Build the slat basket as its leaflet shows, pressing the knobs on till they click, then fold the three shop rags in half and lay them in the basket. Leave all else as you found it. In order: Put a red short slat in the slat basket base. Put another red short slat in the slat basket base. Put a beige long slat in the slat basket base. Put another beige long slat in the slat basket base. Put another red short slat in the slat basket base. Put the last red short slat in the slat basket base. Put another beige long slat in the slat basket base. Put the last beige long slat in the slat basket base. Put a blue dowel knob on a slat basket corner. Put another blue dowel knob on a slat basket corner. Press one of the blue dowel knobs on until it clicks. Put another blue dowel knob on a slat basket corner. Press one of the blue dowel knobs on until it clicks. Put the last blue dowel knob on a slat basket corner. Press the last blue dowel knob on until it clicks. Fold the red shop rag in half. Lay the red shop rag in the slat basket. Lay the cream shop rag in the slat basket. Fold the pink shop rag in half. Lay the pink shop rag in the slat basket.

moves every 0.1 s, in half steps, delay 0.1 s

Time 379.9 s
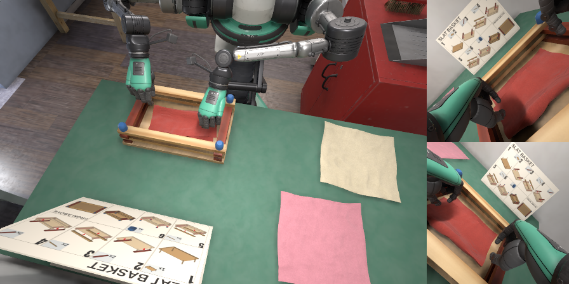C562 R455647371501600501497501400011t515528624i515565626m506543574r490541566l479539560e415618468 L501660356500600497537503593008t515470624i515437625m506456574r490460566l479461559e596600385

L502492507t500507500i500493500
L501492509498500499500t500502500i500497500
L501490509t500507500i500492500
L501490509t500503500i500497500
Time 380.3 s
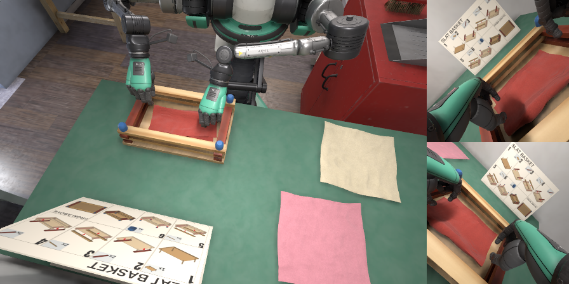C562 R455647371501600501497501400011t515528624i515565626m506543574r490541566l479539560e415618468 L501659358499600496537504593017t515476624i515431625m506456574r490460566l479461559e597599385

L502490507t500508500i500493500
L502492507498500501500i500495500
L502492507
hold
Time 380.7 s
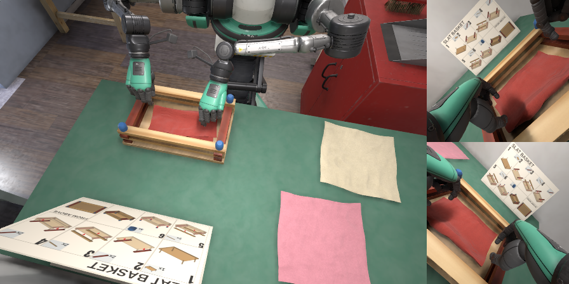C562 R455647371501600501497501400011t515528624i515565626m506543574r490541566l479539560e415618468 L502657359499600495537505593028t515483624i515424625m506456574r490460566l479461559e597598385

hold
hold
L500502500
L502506501
L502512501
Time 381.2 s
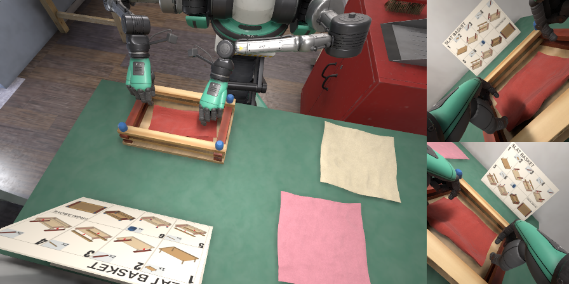C562 R455647371501600501497501400011t515528624i515565626m506543574r490541566l479539560e415618468 L502657360499600494537506593030t515484624i515422625m506456574r490460566l479461559e597598386

L504518501
L504520501
L504522501
L504522501e498504499
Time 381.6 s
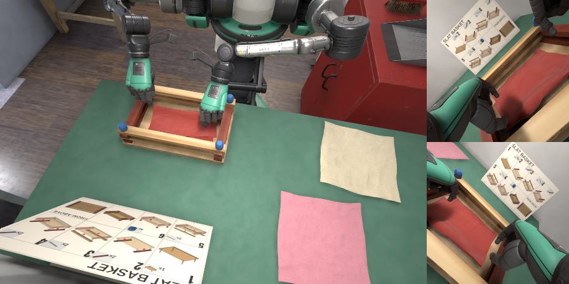C562 R455647371501600501497501400011t515528624i515565626m506543574r490541566l479539560e415618468 L503660360499600494537506593030t515484624i515422625m506456574r490460566l479461559e598599385

L504522499e500500500
L502518499e502504499
L502518501
L501510498
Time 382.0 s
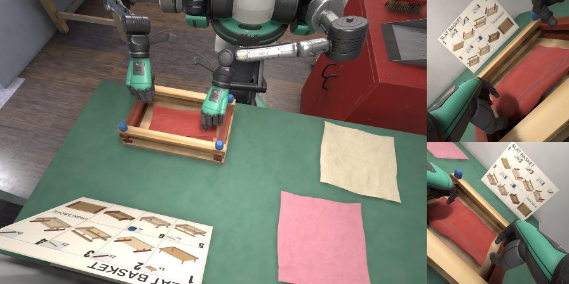C562 R455647371501600501497501400011t515528624i515565626m506543574r490541566l479539560e415618468 L503665360499600494537506593030t515484624i515422625m506456574r490460566l479461559e598600385

L501506498
L500502494
L499500491
L497500489
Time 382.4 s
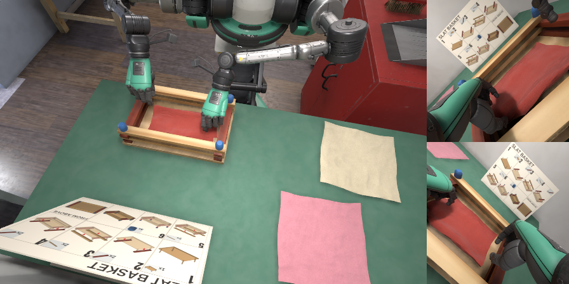C562 R455647371501600501497501400011t515528624i515565626m506543574r490541566l479539560e415618468 L503666359499600494537506593031t515485624i515422625m506456574r490460566l479461559e598601385

L497500489
L497500489
L497498489
L497498489
